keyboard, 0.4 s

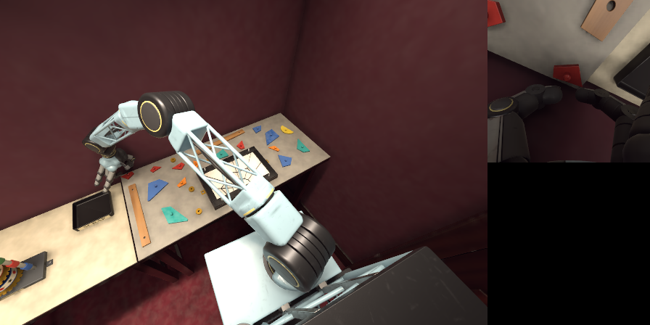R -647 813 578, -17 98 12, -55 1 -84, 18, tips 0 -22 158, 30 125 157, 0 20 160, -30 125 157. Base. Head -24 52. Camera 1705, 0 79 62, 100 0 0

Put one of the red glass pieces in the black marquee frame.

> a1 f2 w1 k1 e1
